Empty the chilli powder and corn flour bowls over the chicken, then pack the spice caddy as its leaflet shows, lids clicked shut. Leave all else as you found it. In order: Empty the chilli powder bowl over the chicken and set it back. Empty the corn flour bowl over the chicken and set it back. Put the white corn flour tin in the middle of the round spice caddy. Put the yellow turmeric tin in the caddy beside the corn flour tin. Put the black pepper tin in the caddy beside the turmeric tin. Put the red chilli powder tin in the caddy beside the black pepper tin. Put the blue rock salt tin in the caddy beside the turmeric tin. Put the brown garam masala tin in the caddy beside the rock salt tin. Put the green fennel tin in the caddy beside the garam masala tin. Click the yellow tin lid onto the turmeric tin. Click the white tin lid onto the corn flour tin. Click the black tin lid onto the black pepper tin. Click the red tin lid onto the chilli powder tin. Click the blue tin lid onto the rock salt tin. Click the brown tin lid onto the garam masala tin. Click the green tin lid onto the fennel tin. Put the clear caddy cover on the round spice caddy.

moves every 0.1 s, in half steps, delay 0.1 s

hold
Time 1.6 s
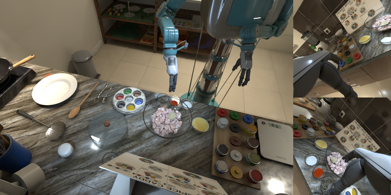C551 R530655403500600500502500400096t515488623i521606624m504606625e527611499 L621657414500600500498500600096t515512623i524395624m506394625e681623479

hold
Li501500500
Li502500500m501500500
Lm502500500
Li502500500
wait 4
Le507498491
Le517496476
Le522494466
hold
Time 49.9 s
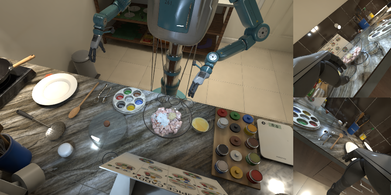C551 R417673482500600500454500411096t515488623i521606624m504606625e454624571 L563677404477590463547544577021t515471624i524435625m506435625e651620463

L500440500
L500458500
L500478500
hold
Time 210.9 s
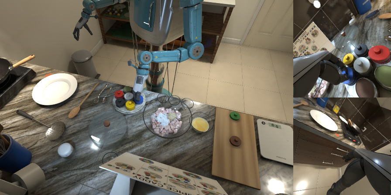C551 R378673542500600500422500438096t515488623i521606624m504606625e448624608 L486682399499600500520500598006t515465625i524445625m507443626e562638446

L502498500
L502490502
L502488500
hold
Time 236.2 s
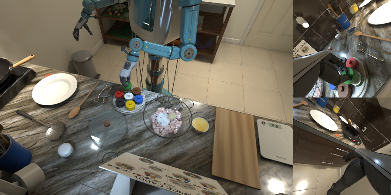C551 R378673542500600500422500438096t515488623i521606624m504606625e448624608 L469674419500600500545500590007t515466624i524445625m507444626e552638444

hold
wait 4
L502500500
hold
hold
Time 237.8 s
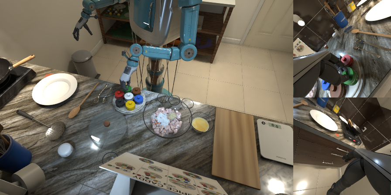C551 R378673542500600500422500438096t515488623i521606624m504606625e448624608 L469682418499600500545500590007t515467624i524446625m507444625e553639446

L502526500t501485495i499504499
L502526500t502484495i498505498m499508497
hold
L504516500
L504506500
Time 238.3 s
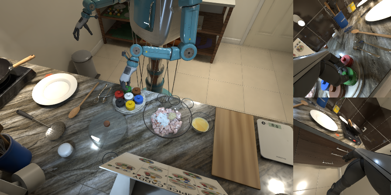C551 R378673542500600500422500438096t515488623i521606624m504606625e448624608 L468682418499600500545500589007t514467624i523446625m507445625e553639446

L504496500
L502488500
hold
L500494500t501490497i499504498m499507497
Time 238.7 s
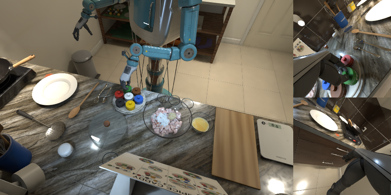C551 R378673542500600500422500438096t515488623i521606624m504606625e448624608 L469680418500600500545500590007t515466624i523445625m507444626e553639446

hold
hold
Lt500490497
hold
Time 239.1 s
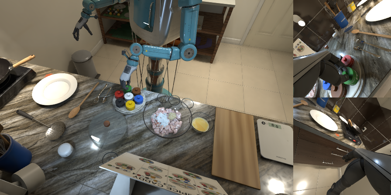C551 R378673542500600500422500438096t515488623i521606624m504606625e448624608 L469680418500600500545500590007t515467624i523444625m506444626e553639446

hold
L500506500
L500510500t500492498i499504499m500505498
L500508500t500497499i500501499m500502499
Lt500501500i500499500m500499500e499498492
L500500500t500501500i500498500m500498500
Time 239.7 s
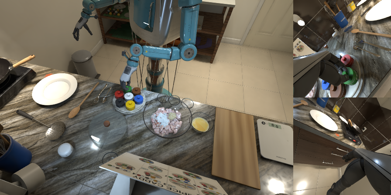C551 R378673542500600500422500438096t515488623i521606624m504606625e448624608 L469682418500600500545500590008t515468624i524444625m506444626e553639446

Lt500502500i500498500m500498500
Lt500502500i500497500m500497500
Lt500505500i500494500m500493500
Lt500504500m500493500
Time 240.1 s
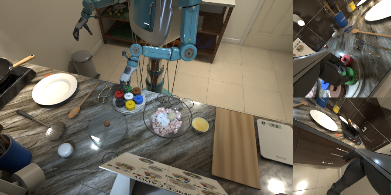C551 R378673542500600500422500438096t515488623i521606624m504606625e448624608 L469681418500600500545500589014t515470624i524441625m506441626e553639445

Lt500502500i500496501
Lt500499500i500498501
hold
Li500499500
L500498500
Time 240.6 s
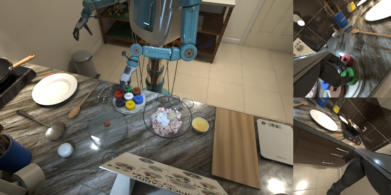C551 R378673542500600500422500438096t515488623i521606624m504606625e448624608 L469681418500600500545500590021t515472624i524436626m506435626e553639445

hold
hold
hold
L500484500
L499468494t500502500i500497500m500497500
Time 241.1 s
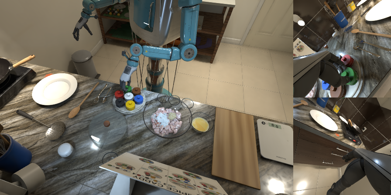C551 R378673542500600500422500438096t515488623i521606624m504606625e448624608 L469681418500600500545500590022t515472624i524435626m506435626e553639445

L488466464t500508500i500492500m500492500
L480476433t500512500i500488500m500488500
L472482412500502500500
L471484404
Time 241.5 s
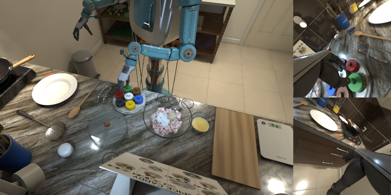C551 R378673542500600500422500438096t515488623i521606624m504606625e448624608 L466675409500600500545500589039t515480624i524426626m506426626e549636439

L471486400500502500500
L471486400500502500500
L471486402
L471488402498502502500
